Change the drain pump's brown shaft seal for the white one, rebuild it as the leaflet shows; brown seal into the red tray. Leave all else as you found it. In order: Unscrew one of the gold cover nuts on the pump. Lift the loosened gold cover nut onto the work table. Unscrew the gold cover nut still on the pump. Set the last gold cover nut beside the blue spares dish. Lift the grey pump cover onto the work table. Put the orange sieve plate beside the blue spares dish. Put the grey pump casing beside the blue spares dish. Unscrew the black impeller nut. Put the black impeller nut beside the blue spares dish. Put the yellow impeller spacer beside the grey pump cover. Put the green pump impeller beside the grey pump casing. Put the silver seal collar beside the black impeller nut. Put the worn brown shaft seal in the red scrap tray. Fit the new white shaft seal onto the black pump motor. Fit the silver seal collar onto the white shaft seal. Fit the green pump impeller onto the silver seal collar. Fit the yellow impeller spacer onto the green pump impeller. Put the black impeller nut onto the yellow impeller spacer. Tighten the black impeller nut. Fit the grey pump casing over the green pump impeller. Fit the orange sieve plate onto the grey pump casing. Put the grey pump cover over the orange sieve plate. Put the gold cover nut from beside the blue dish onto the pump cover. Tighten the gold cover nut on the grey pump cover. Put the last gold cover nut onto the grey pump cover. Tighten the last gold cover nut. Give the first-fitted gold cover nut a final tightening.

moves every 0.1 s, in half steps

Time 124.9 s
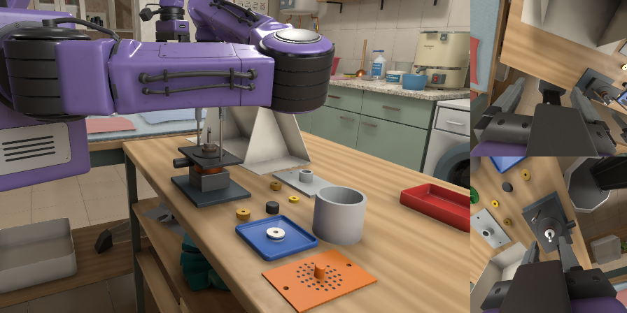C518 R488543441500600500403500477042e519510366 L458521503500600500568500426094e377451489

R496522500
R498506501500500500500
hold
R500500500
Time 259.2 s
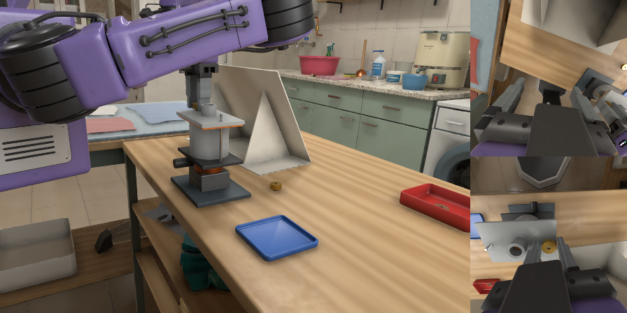C518 R480538454500600500432500573036e514489378 L458521503500600500568500426094e377451489

R500500500500344500500
R500500500500344500500
R500500500500344500500e507564517
R500502500500344500500
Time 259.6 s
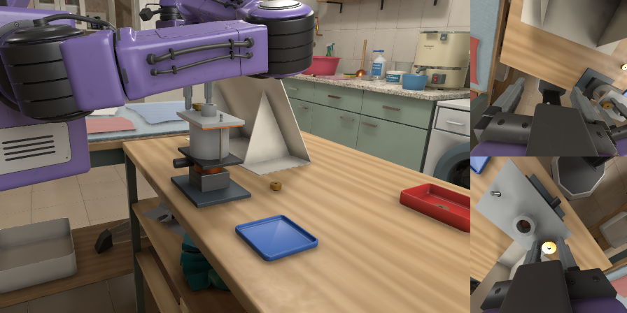C518 R480538454500600500400500493036e516499380 L458521503500600500568500426094e377451489

R498500501500344500500
R500500500500344500500e500564516
R500500500500344500500
R500502500500352500500
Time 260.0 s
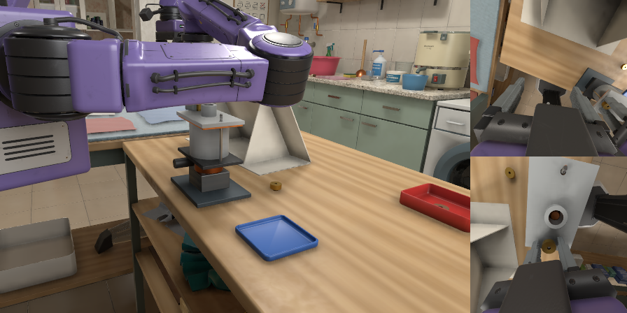C518 R480538454500600500442500418036e516510383 L458521503500600500568500426094e377451489

R500502500500394500500
R500500500500442500500
hold
hold
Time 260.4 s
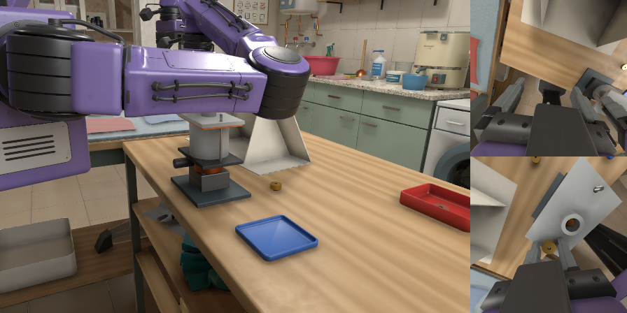C518 R480538454500600500475500403036e515515384 L458521503500600500568500426094e377451489

hold
hold
R500500500500502500464
R500500500500512500500
R500500500500552500500e503486494
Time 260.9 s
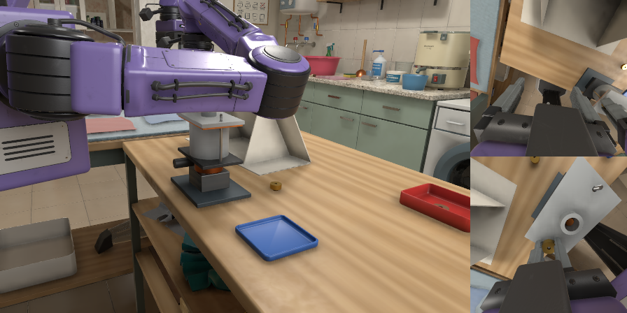C518 R480538454500600500472500404024e515515384 L458521503500600500568500426094e377451489

R500500500500600500500
R500500500500636500500e504448486
R500500500500650500500
R500500500500654500500e502440480
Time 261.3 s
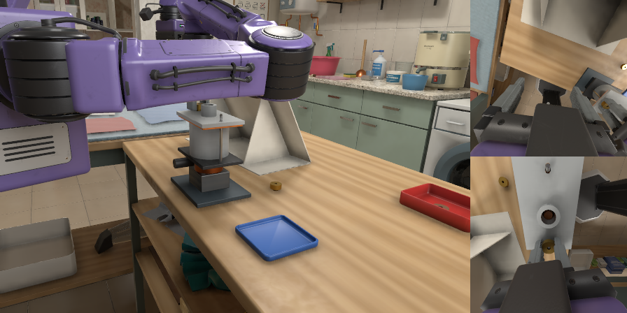C518 R480538454500600500415500447024e516508382 L458521503500600500568500426094e377451489

R500500500498656501500
R500500500498656501500e496438484
R500500500498656501500
R500500500500656500500e491440484
